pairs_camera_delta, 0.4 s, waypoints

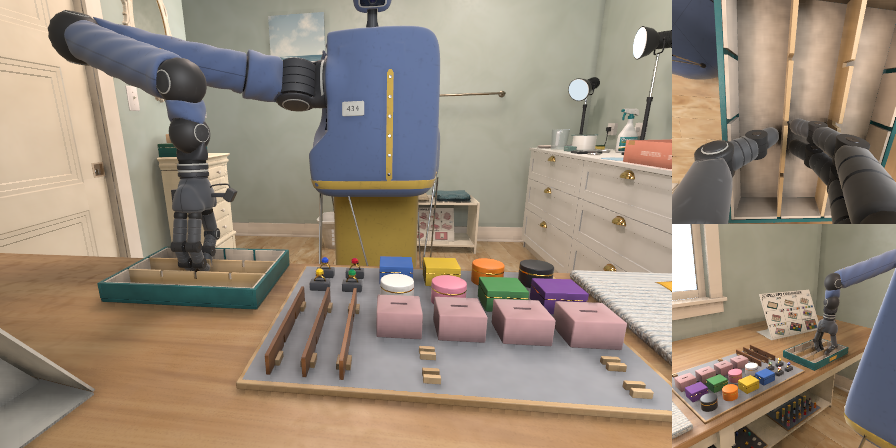R -286 79 773, 2 98 20, -14 20 -97, 13, tips 0 -18 176, 15 17 178, -15 17 178. Base. Camera 1059, -2 -97 -26

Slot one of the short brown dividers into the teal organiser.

position x=+0 y=-18 z=-6 grip=+1 thumb thumb_x=+0 thumb_y=-1 thumb_z=+1 index index_x=+0 index_y=+0 index_z=+0 middle middle_x=+0 middle_y=+0 middle_z=+0 | base forward=+0 left=+0 turn_left=+0.0
